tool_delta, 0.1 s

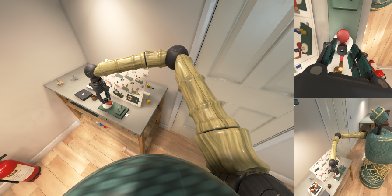R -320 534 521, 1 100 0, -64 1 -77, 42. Base. Camera 634, 0 71 70, 100 0 0

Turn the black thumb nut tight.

R500500500500500460500 B500500500
